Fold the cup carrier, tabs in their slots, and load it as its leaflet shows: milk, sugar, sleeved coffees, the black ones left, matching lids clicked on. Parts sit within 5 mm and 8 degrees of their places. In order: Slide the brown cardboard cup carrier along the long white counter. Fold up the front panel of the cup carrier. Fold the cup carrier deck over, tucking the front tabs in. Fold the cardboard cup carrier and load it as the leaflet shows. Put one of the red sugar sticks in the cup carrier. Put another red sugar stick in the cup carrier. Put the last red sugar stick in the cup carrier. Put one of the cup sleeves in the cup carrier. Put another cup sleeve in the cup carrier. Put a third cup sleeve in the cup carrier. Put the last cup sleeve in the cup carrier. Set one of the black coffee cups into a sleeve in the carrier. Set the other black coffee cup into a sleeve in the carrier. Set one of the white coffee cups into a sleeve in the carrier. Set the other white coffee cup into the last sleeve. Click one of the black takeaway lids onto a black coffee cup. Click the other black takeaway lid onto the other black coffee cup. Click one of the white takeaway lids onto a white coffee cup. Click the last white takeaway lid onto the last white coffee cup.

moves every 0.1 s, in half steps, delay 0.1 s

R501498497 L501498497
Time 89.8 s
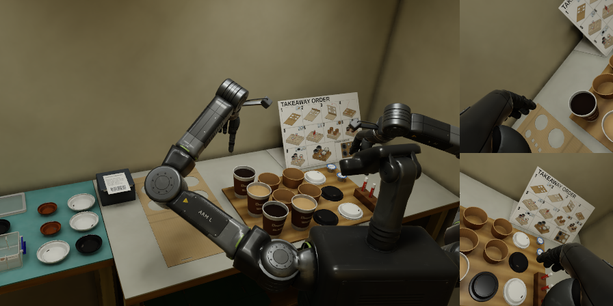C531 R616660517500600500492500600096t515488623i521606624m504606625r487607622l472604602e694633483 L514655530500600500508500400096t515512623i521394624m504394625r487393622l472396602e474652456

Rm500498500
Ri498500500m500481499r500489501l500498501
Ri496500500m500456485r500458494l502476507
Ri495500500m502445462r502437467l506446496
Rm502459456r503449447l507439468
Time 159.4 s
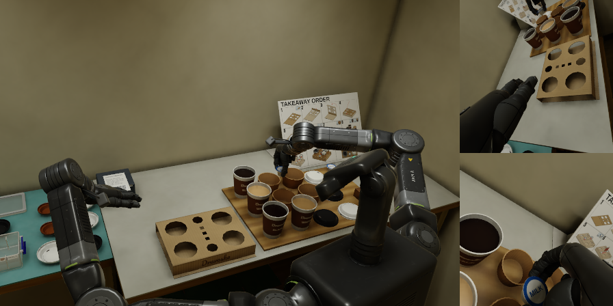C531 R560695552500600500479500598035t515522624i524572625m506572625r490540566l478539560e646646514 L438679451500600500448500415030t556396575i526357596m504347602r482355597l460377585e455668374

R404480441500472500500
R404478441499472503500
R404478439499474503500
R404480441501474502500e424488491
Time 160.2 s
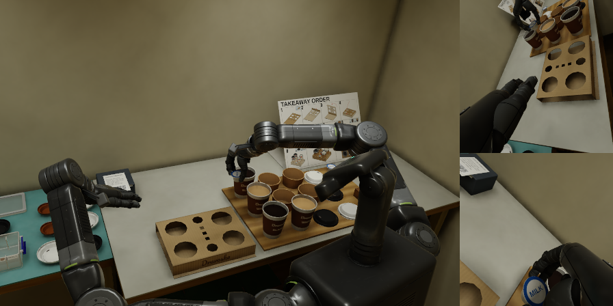C531 R519687528501600500443501582035t515522624i524572625m506572625r490540566l478539560e616640512 L438679451500600500447500415030t556396575i526357596m504347602r482355597l460377585e455668374

R407492442501474502500e418506474
R409512442499472503500e420512474
R417536447501472502500
R434568460501472502500
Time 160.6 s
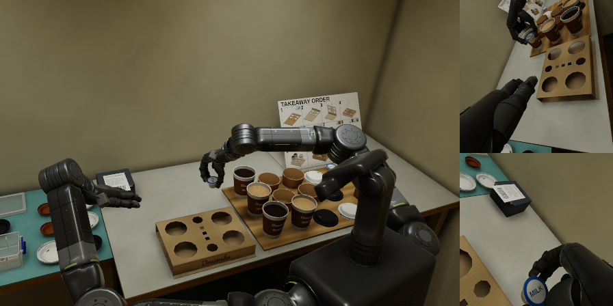C531 R500688516501600500428501570035t515522624i524572625m506572625r490540566l478539560e599641507 L438679451500600500448500415030t556396575i526357596m504347602r482355597l460377585e455668374

R456590473501474502500
R478594487499476503500
R494584494501480502500e495544510
R501566497500488500500
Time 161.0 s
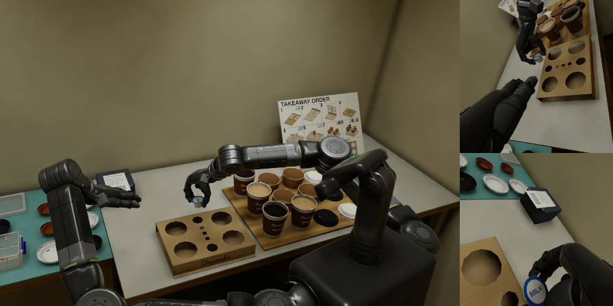C531 R491706511500600500417500556035t515522624i524572625m506572625r490540566l478539560e591651507 L438679451500600500448500415030t556396575i526357596m504347602r482355597l460377585e456668374

R504542499500494500500
R502520499
hold
hold
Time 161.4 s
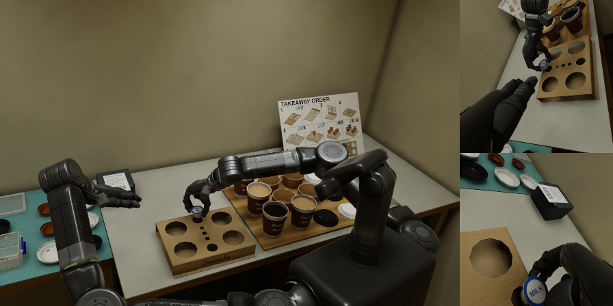C531 R491714511501600500415500552035t515522624i524572625m506572625r490540566l478539560e591656508 L438679450500600500447500415030t556396575i526357596m504347602r482355597l460377585e455668374

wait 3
R504496501
hold
R504496501
hold
hold
R505504496
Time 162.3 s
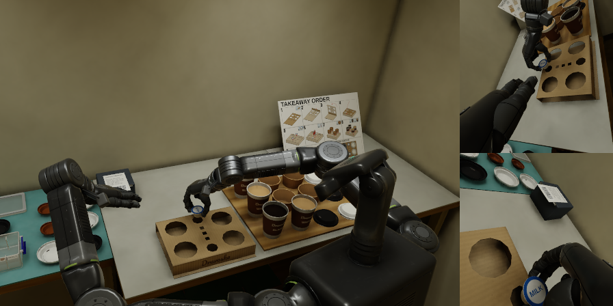C531 R491714511500600500415500552035t515522624i524572625m506572625r490540566l478539560e591656508 L438679451500600500448500415030t556396575i526357596m504347602r482355597l460377585e455668374

R507512491
R508518493
R505518496
R502516499
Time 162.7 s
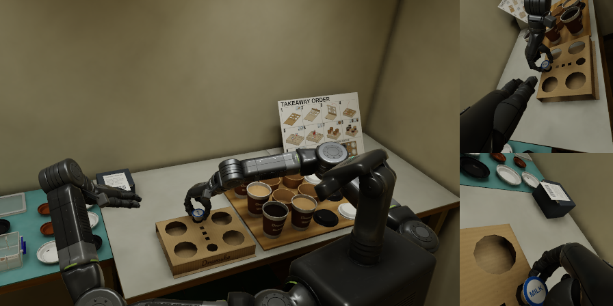C531 R492716510501600500415500552035t515522624i524572625m506572625r490540566l478539560e591657508 L438679451500600500448500415030t556396575i526357596m504347602r482355597l460377585e455668374

R502512499
R502508499
R504504501t500497500i500503500m500503500
R504502499t500491500i500509500m500509500
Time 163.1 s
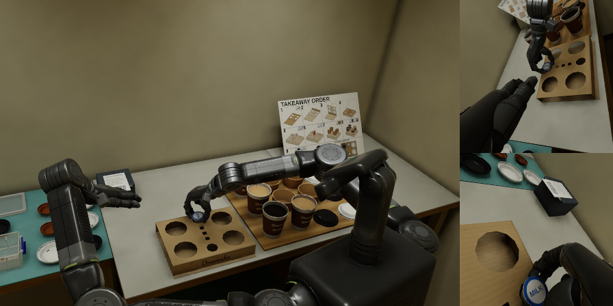C531 R492719510501600500415500552035t515522624i524572625m506572625r490540566l478539560e591659508 L438679451500600500448500415030t556396575i526357596m504347602r482355597l460377585e455668374

Rt500492500i500508500
R502498499
Ri500503500
Ri500501500
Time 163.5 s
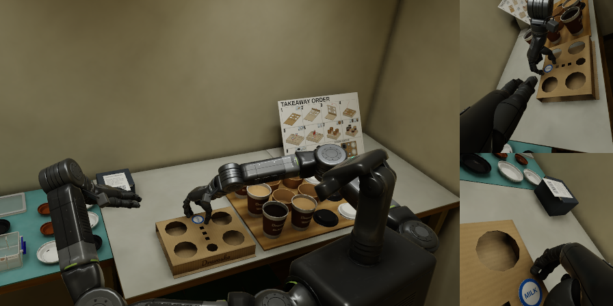C531 R492720510500600500415500552051t515514624i524580625m506581625r490540566l478539560e591659509 L438679451500600500447500415030t556396575i526357596m504347602r482355597l460377585e455668374

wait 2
R504478499
R504458501t500499500i500501500m500501500
R508430504e507462495
R513416508500502500500
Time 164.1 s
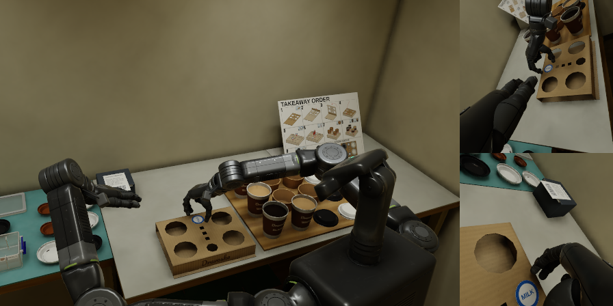C531 R492716510500600500415500552052t515513624i524580625m506581625r490540566l478539560e591657508 L438679451500600500448500415030t556396575i526357596m504347602r482355597l460377585e455668374

R530404519500506500500
R550410533500508500500
R572428551500510500500
R583454559500512500500e576478521
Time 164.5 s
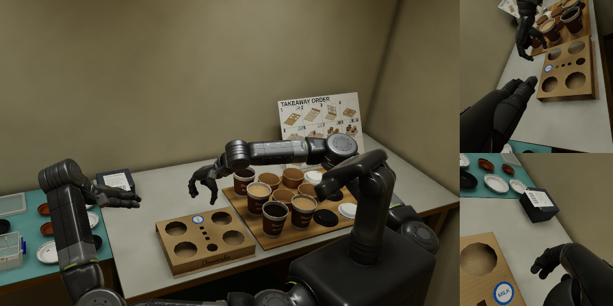C531 R497699514500600500417500555054t515513624i524581625m506582625r490540566l479539560e597648509 L438679450500600500448500415030t556396575i526357596m504347602r482355597l460377585e455668374

R591480565498512501500e583488523
R595492568500512500500e585498523
R595504568500510500500e586508520
R595504568500510500500e582508515
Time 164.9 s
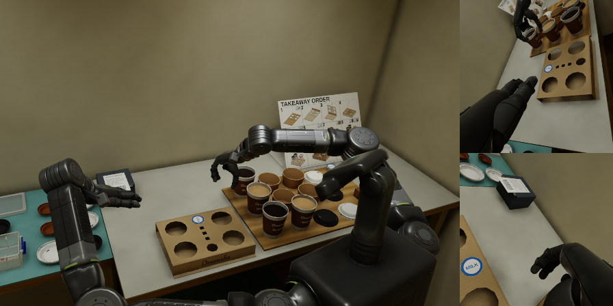C531 R515693527500600500422500562054t515513624i524581625m506582625r490540566l478539560e614646514 L438679451500600500447500415030t556396575i526357596m504347602r482355597l460377585e455668374

R597506569499512498500
R597502569499512498500
R597508567500510500500
R595506568500510500500e572514499
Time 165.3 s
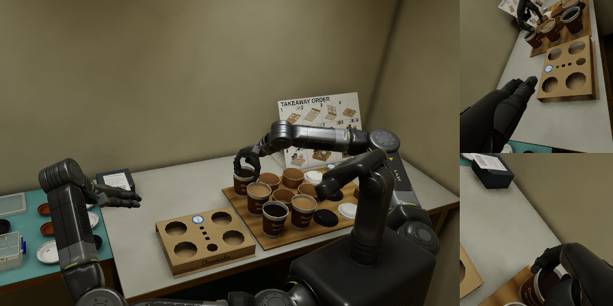C531 R534694541500600500427500568054t515513624i524581625m506582625r490540566l479539560e631648517 L438679451500600500448500415030t556396575i526357596m504347602r482355597l460377585e455668374

R595506568500512500500
R595504570500512500500
R595504570500512500500
R597504569500512500500e554514491
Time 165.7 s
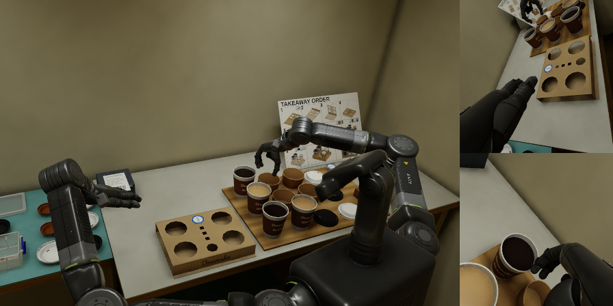C531 R553696555500600500432500573054t515513624i524581625m506582625r490540566l479539560e646652516 L438679451500600500448500415030t556396575i526357596m504347602r482355597l460377585e455668374

R597506567500512500500e553510487
R595506568500510500500
R595506568500510500500 L502500499
R595504570502512499500
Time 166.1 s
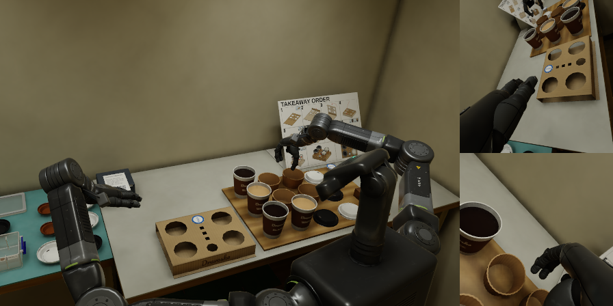C531 R572697569500600500438500578054t515513624i524581625m506582625r490540566l479539560e657655514 L438679451500600500448500415030t556396575i526357596m504347602r482355597l460377585e455668374

R595506568502512499500
R595506568500512500500e521510494
R594504566500510500500e517504494
R595504568500512500500
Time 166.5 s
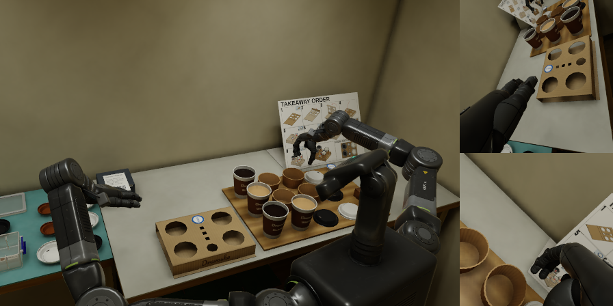C531 R591699584500600500445500583054t515513624i524581625m506582625r490540566l479539560e664658512 L438679451500600500448500415030t556396575i526357596m504347602r482355597l460377585e455668374

R595506568502512499500
R595508568502512499500
R592518567502510499500
R586528562500510500500
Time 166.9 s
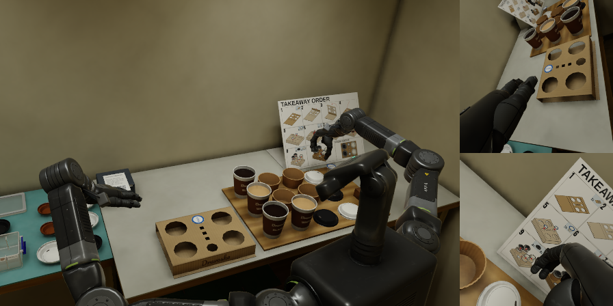C531 R610700598500600500451500587054t515513624i524581625m506582625r490540566l478539560e665660512 L438679451500600500448500415030t556396575i526357596m504347602r482355597l460377585e455668374

R572544551500510500500
R554552538502510499500
R533552520
R513540508502504499500e495510504
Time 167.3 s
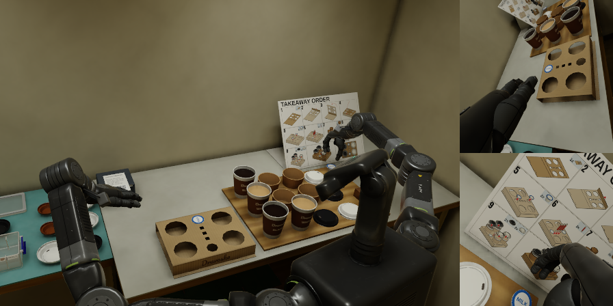C531 R625709609500600500457500591054t515513624i524581625m506582625r490540566l478539560e661665514 L438679451500600500448500415030t556396575i526357596m504347602r482355597l460377585e455668374

R504522501
hold
hold
hold
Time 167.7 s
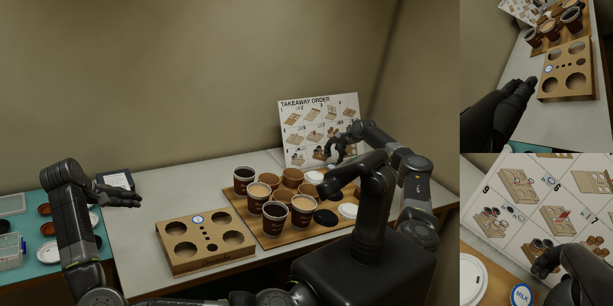C531 R627715610500600500459500591054t515513624i524581625m506582625r490540566l478539560e661667514 L438679451500600500447500415030t556396575i526357596m504347602r482355597l460377585e455668374

hold
hold
hold
R499498496
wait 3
R501518504
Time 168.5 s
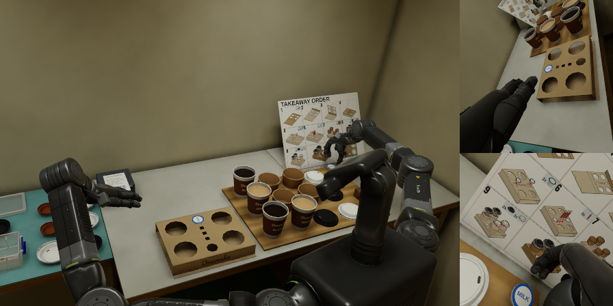C531 R627715610500600500459500591054t515513624i524581625m506582625r490540566l478539560e661667514 L438679451500600500448500415030t556396575i526357596m504347602r482355597l460377585e455668374

R502538506
R502548506
R503542501
R501528497
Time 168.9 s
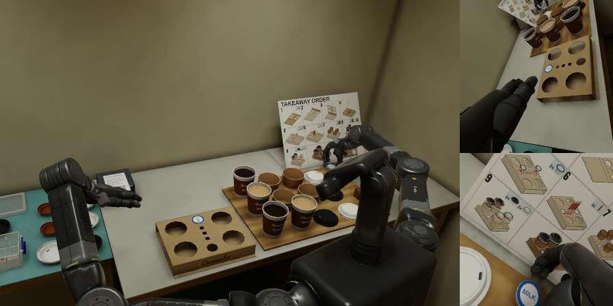C531 R627723612500600500459500591054t515513624i524581625m506582625r490540566l478539560e659670515 L438679451500600500448500415030t556396575i526357596m504347602r482355597l460377585e455668374

R501518496
R501506497
hold
hold
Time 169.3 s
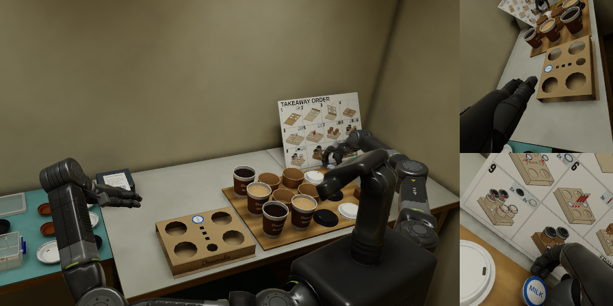C531 R627726611500600500459500591054t515513624i524581625m506582625r490540566l478539560e659672515 L438679451500600500448500415030t556396575i526357596m504347602r482355597l460377585e455668374

Rt500503500i500497500m500497500
Rt500505500i500495500m500492500
Rt500505500i500495500m500495500
Rt500504500i500495500m500495500
Rt500504500i500495500m500496500
Rt500504500i500496500
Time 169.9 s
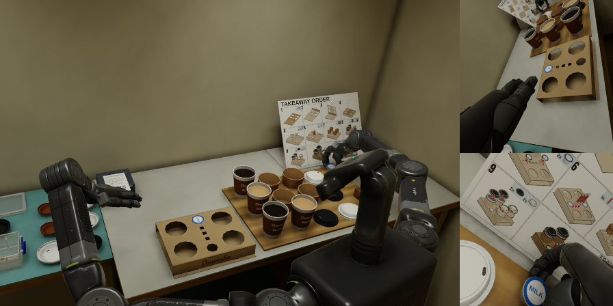C531 R627726611500600500459500591043t515518624i524576625m506575625r490540566l479539560e659672515 L438679451500600500448500415030t556396575i526357596m504347602r482355597l460377585e455668374

Rt500501500i500499500m501500500
Rt500502500i500498500m500499500r500500498l500500499
Ri500499500r500501500l501500500
R501488497t500503500i500498500r500500499l500500499
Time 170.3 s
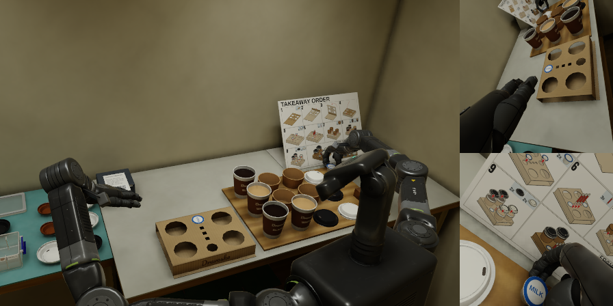C531 R627726611500600500459500591036t515521624i524572625m506572625r490540566l478539559e659672515 L438679451500600500448500415030t556396575i526357596m504347602r482355597l460377585e455668374

R501478497t500501500i500501500r500500501l501500500
R499466498i500501500
R499462498
R501470497
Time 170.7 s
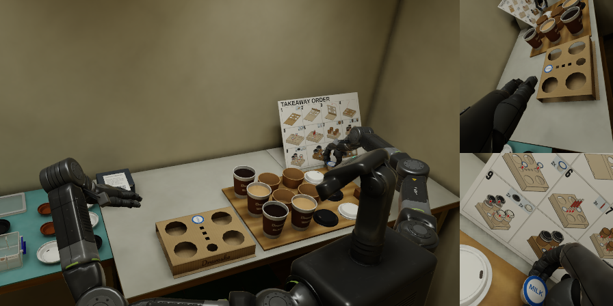C531 R627722611500600500459500591035t515522624i524572625m506571625r490540566l479539559e660670515 L438679451500600500447500415030t556396575i526357596m504347602r482355597l460377585e455668374

hold
hold
hold
R498482488
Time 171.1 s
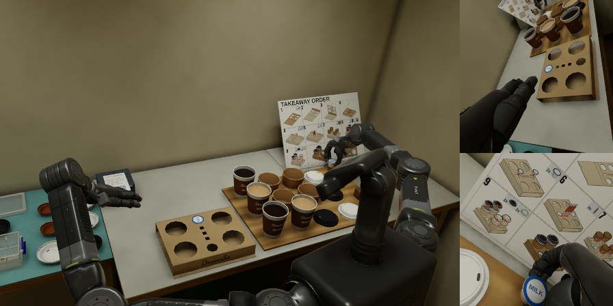C531 R627719611500600500459500591035t515522624i524572625m506571625r490540566l479539559e660669515 L438679451500600500448500415030t556396575i526357596m504347602r482355597l460377585e455668374

R496464476
R492444460
R485434448500498500500e545468477
R474426433500494500500
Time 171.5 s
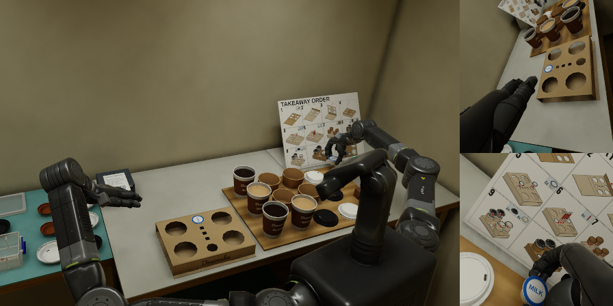C531 R626712606500600501459500591035t515522624i524572625m506571625r490540566l479539559e665667513 L438679451500600500447500415030t556396575i526357596m504347602r482355597l460377585e455668374

R462426424498490501500
R449438418498490501500
R440450415498490501500
R431464414500488500500
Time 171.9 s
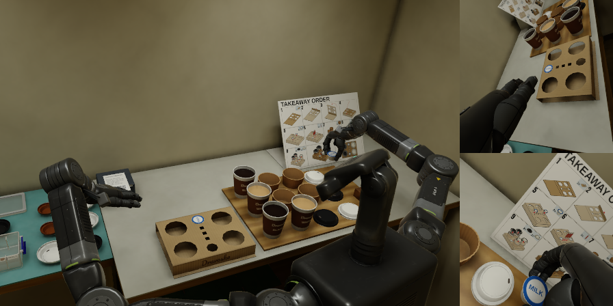C531 R617699591500600501454500589035t515522624i524572625m506571625r490540566l479539559e674662507 L438679451500600500448500415030t556396575i526357596m504347602r482355597l460377585e455668374

R425476416500488500500e506488494
R419488417498490501500e496486499
R417492417498490501500e491486503
R419496419497490499500
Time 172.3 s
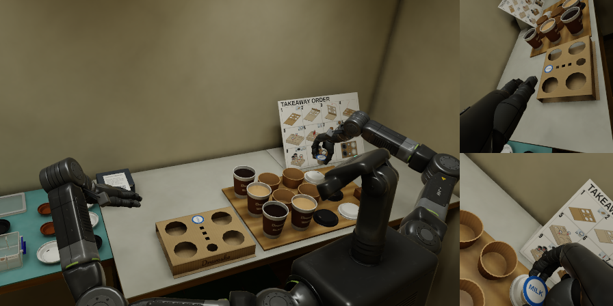C531 R602695574500600501447499585035t515522624i524572625m506571625r490540566l479539559e676659505 L438679451500600500447500415030t556396575i526357596m504347602r482355597l460377585e456668374

R418492419498488501500
R419494417498488501500
R417496417500488500500
R418494419500490500500e461476516
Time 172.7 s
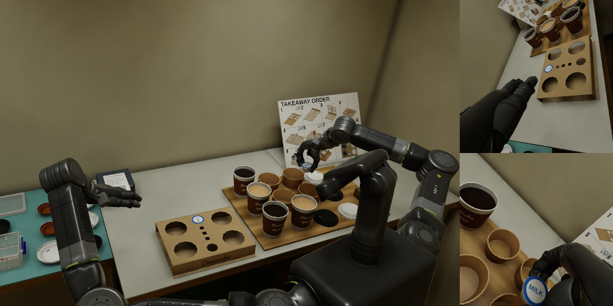C531 R585694558500600500441500581035t515522624i524572625m506571625r490540566l479539559e673658507 L438679451500600500447500415030t556396575i526357596m504347602r482355597l460377585e455668374

R418494419500490500500
R419494419500490500500
R419494419498488501500
R419496419498488501500
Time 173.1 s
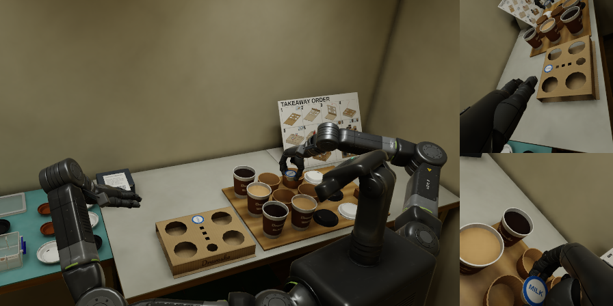C531 R568693541501600501435500576035t515522624i524572625m506571625r490540566l479539559e664653511 L438679451500600500448500415030t556396575i526357596m504347602r482355597l460377585e455668374

R419496419500490500500e431472516
R419496417501490502500e424470513
R419494419501490502500e419474510
R419496419498488501500e415476507
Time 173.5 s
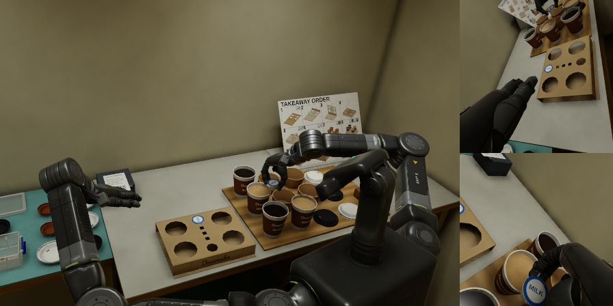C531 R551693525500600501430500571035t515522624i524572625m506571625r490540566l479539559e650648514 L438679451500600500448500415030t556396575i526357596m504347602r482355597l460377585e455668374

R418494421498488501500
R420494420500490500500
R419496419500490500500
R422496420501490502500e405480485
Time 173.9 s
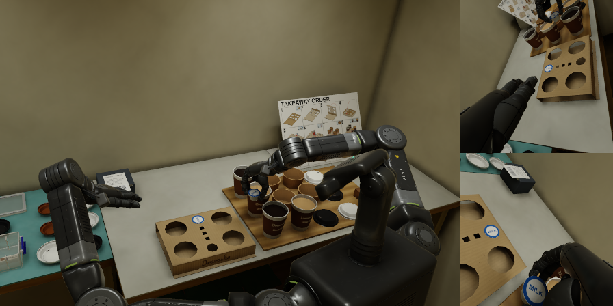C531 R534692508501600500424500566035t515522624i524572625m506571625r490540566l479539559e632643515 L438679451500600500448500415030t556396575i526357596m504347602r482355597l460377585e455668374

R423496422499490503500e408482480
R423502422501488502500e408486476
R423514422500488500500
R429538428500490500500
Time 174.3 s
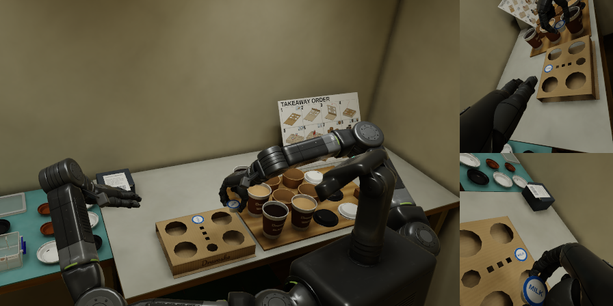C531 R517693492500600500420500559035t515522624i524572625m506571625r490540566l479539559e612640511 L438679451500600500447500415030t556396575i526357596m504347602r482355597l460377585e455668374

R440556439499490503500
R459572457499490503500
R476574475501492502500e460534495
R491564488
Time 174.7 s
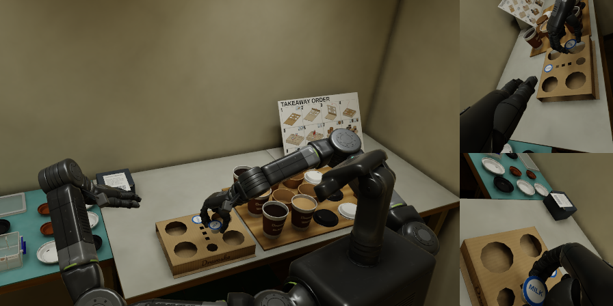C531 R506705481501600500416501554035t515522624i524572625m506571625r490540566l479539559e597645507 L438679451500600500448500415030t556396575i526357596m504347602r482355597l460377585e455668374

R498546494501498502500
R501524497
R504508499500498500500
hold
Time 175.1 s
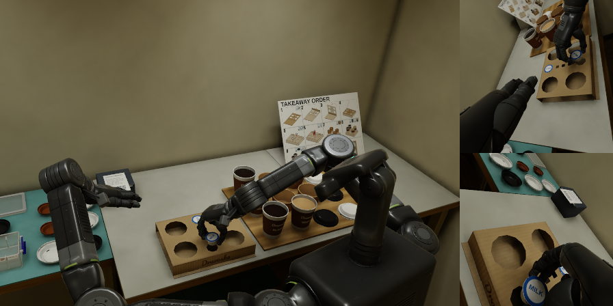C531 R505714480500600500415500553035t515522624i524572625m506571625r490540566l479539559e593650507 L438679451500600500447500415030t556396575i526357596m504347602r482355597l460377585e455668374

hold
R502498499
R503502497
R506510494
R507514491
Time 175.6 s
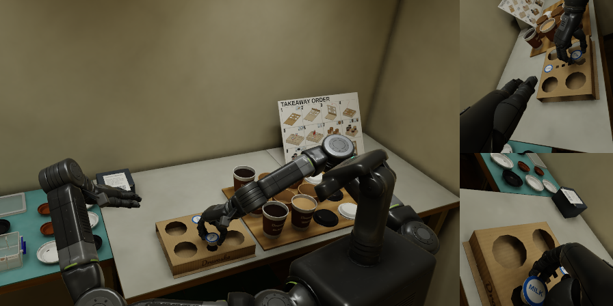C531 R505714479500600500415500552035t515522624i524572625m506571625r490540566l479539559e593650508 L438679451500600500448500415030t556396575i526357596m504347602r482355597l460377585e455668374

R506516494
R504516499
R503514501
R502510499
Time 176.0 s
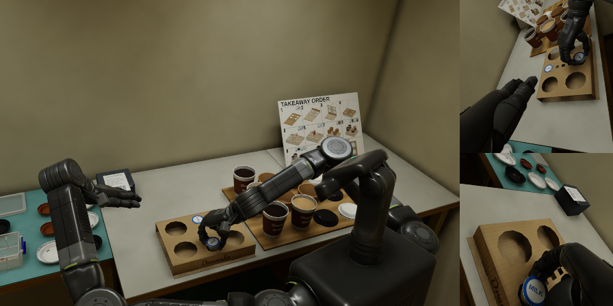C531 R505718479500600500415500552035t515522624i524572625m506571625r490540566l479539559e593652508 L438679451500600500448500415030t556396575i526357596m504347602r482355597l460377585e455668374

R502506499
Rt500494500i500505500m500506500
Rt500491500i500508500m500509500
hold
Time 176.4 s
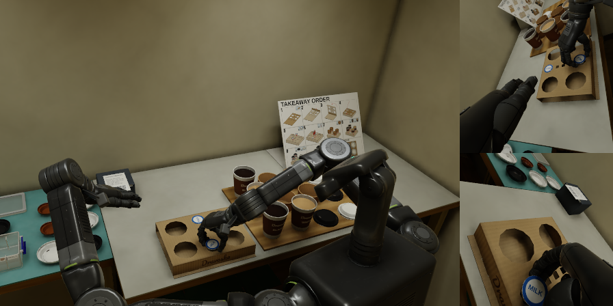C531 R505720479500600500415500552040t515519624i524575626m506575625r490540566l479539559e592653508 L438679451500600500448500415030t556396575i526357596m504347602r482355597l460377585e455668374

hold
hold
hold
R504488499
R504470499
